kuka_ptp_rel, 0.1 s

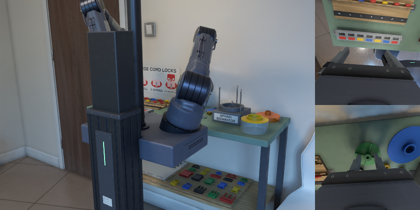R joints -29 68 -4 62 -16 61 36, 554 60 25, 0 0 -100, 0 -100 0, 40. L joints 11 0 -16 105 -20 66 -20, 332 416 197, 0 0 -100, 0 -100 0, 110. Torso joints 478. Base. Camera -914 -741 442, 78 57 -24, 58 -81 -2

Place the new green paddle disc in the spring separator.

R: GRIP(11.8)
